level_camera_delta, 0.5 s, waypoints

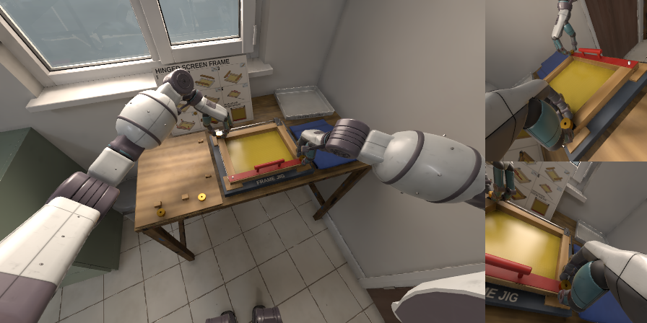R 241 562 436, -1 100 -1, -4 1 100, 19, tips 22 39 153, 34 78 155, 9 77 155. L -105 565 573, 1 100 2, -100 1 -2, 18, tips 21 -39 153, 34 -77 155, 9 -78 154. Base. Head -8 54. Camera 642, 0 80 59, 100 0 0

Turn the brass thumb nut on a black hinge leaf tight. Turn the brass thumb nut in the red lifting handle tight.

R500501499500518499504t500498500i500502500m500502500 L501500500499518500505t500503500i499496500m500498500 B500500500 E500500
